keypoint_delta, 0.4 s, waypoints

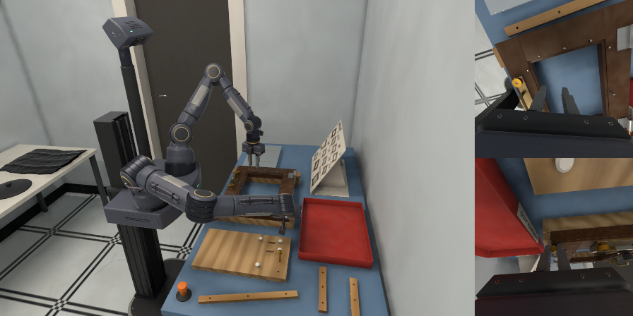R 174 819 1077, 17 71 69, -97 0 24, 12. L 45 755 1422, 0 100 0, 82 0 -57, 31. Base. Camera 907, -2 45 89, 100 5 0

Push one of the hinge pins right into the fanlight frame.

R508499534488502503512502497 L500500500 B500500500
